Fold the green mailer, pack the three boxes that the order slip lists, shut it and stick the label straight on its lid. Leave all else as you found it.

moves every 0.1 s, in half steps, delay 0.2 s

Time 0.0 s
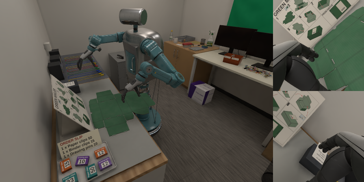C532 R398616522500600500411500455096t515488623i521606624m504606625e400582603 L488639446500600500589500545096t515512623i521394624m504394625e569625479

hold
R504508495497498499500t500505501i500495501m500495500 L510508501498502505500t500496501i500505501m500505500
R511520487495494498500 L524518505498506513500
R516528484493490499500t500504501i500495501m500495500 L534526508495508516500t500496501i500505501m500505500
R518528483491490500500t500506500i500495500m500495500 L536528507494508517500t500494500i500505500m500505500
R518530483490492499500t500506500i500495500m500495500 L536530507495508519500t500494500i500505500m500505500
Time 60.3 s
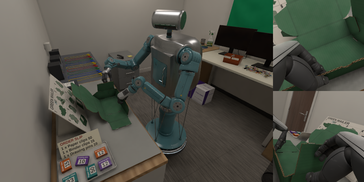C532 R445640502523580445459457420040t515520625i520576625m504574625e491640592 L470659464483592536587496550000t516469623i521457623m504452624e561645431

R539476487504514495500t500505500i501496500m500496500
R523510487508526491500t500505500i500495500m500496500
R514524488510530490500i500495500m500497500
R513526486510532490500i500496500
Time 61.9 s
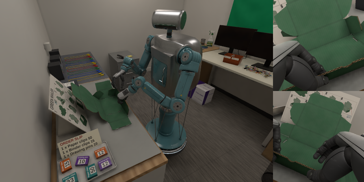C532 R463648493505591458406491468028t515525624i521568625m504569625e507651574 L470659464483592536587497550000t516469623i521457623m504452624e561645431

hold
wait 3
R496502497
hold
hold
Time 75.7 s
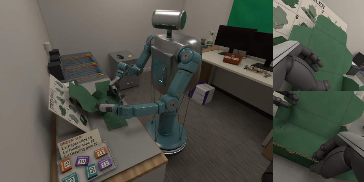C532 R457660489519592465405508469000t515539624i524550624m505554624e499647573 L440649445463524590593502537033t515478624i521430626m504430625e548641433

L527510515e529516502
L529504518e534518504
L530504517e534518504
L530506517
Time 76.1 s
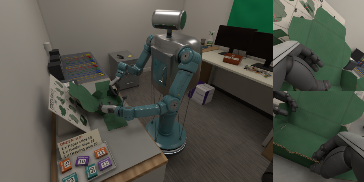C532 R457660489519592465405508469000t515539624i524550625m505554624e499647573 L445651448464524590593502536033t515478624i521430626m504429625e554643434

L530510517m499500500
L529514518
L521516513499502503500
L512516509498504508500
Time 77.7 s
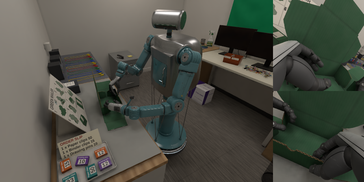C532 R457659490520592465405509470008t516535624i525557625m504559624e498647573 L452655456465525590593514533031t516475625i521430626m504429625e560648439

R499452498i498510500m500507501e473484488
R497444499498500501500i497503501m500501501e458474498
R482450496492504509500e468480509 Lt494505500
R467462494484510520500
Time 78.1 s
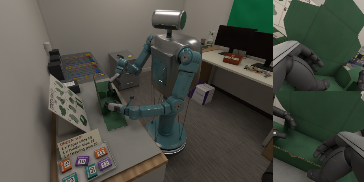C532 R457649489519592465405508470030t515525624i523570625m504570625e493644571 L452654456465525590593514533031t514476624i521430626m504429626e560648439

R460470490480512525500 Lt495504500
R460472490479512523500
R458470491479512523500
R458470491478512526500 Lt496504500
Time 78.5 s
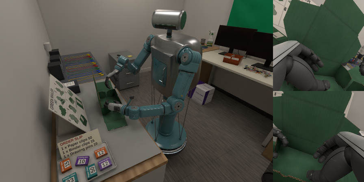C532 R449641487502588452403489477030t515524624i521570625m504569625e493644573 L452654456465525590593514532033t514477624i521430626m504429626e560648438

R460472490478512526500
R460472490478512526500
R459472489478514526500 Lt497503499
R456474488479512523500 Lm500500499
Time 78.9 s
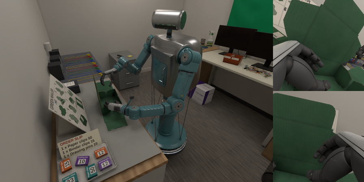C532 R439634485481577440406468489030t515524624i521569625m504569625e496645574 L452654456465525590593514532034t514478625i521430626m504429626e560648438

R452478484487508514500 Lt497502499
R445484480e470482480
R443490477e461476480
R442496478e458472487
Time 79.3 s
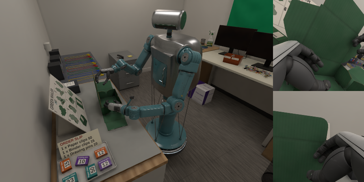C532 R429629482469568434409458498030t515524624i521569625m504569625e494645570 L452655456465525590593514533033t515477624i521430626m504429625e560648438

R441504476e463472487 Lt497502500m499500500
R444510479 Lt499496500i499503499m499502500
R465508487m500503501 Lt500492499i499506499m499504500
R492502498 Lt500488498i500508498m499506499
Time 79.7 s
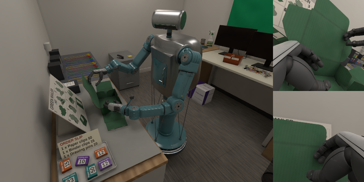C532 R417630477469569434409458498029t515524624i521569625m504567625e487639567 L452654456465525590593515532034t516477624i521430625m505426625e560648438

R530494513m499504501 Lt500492498i500504499
R562492525 Lt499498500i500499500
R577502530500500500500 Lt499503501i500497501m499503500
R572514535499498498500t500499500i500501500m500503500 Lt498506501i500496501m499501500
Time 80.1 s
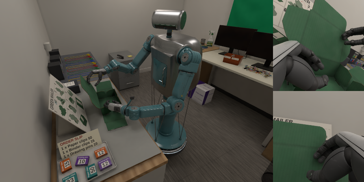C532 R422628479469568434410457498030t515524624i521569625m504570626e489641569 L452655456464525590593516532018t517466622i521436624m505430624e560648439

R540524558495492491500m500502500e523514577 Lt498506501
R501528584491486484500m501500500 Lt498506501i500497501m499499501
R484528598488482479500t500499500
R484526598486482480500 Lt497504500
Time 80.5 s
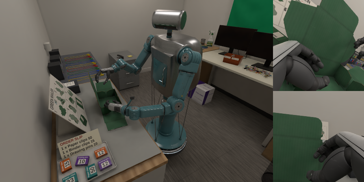C532 R431632491476567430408462495033t515524624i522570625m504572626e495644584 L452655456465525590593515532025t518471624i521432625m505431625e560648439

R487524599486482480500m500499500 Li500499500
R489526598486482480500 Lm499500500
R493526598487482477500 Lt497503501
R499526592488484479500e498400611
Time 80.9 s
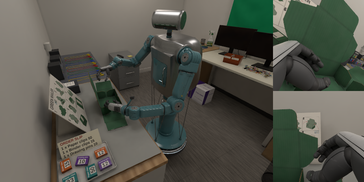C532 R429637512495562422404475486033t515523624i522570625m504571626e496635610 L452655456465525590593515532028t518473624i521430626m505430625e560648439

R503530574488486484500e496406583
R504534555489490485500e497430552 Lt498502500
R503538546492492486500e506468527
R504550544494490485500e524516505
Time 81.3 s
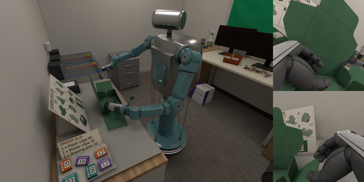C532 R430643529511555417404485478033t515523624i521570625m504571626e495616628 L452655456465525590593515532029t518474625i521430625m505430625e560648439

R508570543490486483500
R514586541486482480500
R515592535485482481500
R514574524488486486500
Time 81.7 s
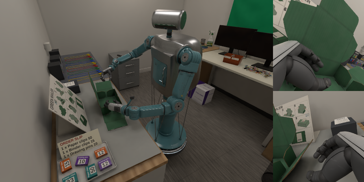C532 R432657538525547415405495469033t515523624i522570625m504571626e502626626 L452655456465525590593515533029t518474624i521430625m505430625e560648439

R508536509
R501508502501498497500
hold
hold
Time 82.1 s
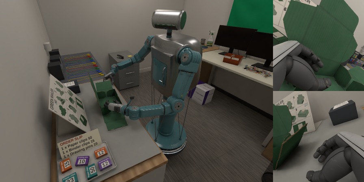C532 R435666542533540415407500464033t515523624i522570625m504571626e504632620 L452655456465525590593515533029t518475624i521430625m505430625e560648439

R504488479
R511474459
R516468452503502501500
R515468453504502503500
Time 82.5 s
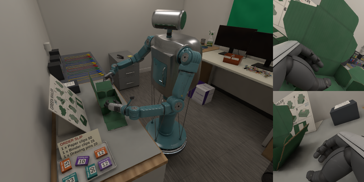C532 R436663537533541415407500464033t515523624i521570625m504571626e504631621 L452655456465525590593515533029t518475624i521430625m505430625e560648439

R511468455504500507500e481478511
R508466457504496511500
R503464461506490519500
R501464465508486527500t500499500i500501500m500501500
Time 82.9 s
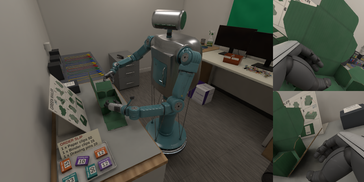C532 R438656528531545416407497463033t515523624i521570625m504571626e500627623 L452655456465525590593515533030t518475624i521430625m505430625e560648439

R499466466509484532500
R499470466507484533500
R498476464507482533500
R500480463508480530500t500498500i500502500m500501500
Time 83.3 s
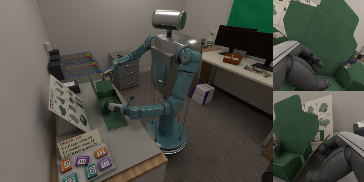C532 R439650521529556423414479453034t515522624i521571625m504572626e495626621 L452655456465525590593515533030t518475624i521430625m505430625e560648439

R502482462508478530500
R502484462509478529500t500498500i499504500m500502500
R501488461508478527500
R499490462508478527500t500498500i500504500m500502499
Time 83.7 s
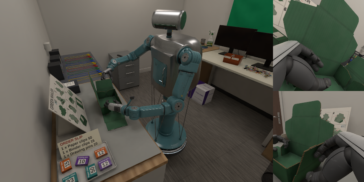C532 R439646513526567431429465439037t515521624i521573625m504573626e490627615 L452655456465525590593515533029t518475624i521430625m505430625e560648439

R501492461510478526500i500503500
R501494461510476526500i500503500m500501500
R499498462512476525500
R498502460512476525500t500498500i500503500m500501500
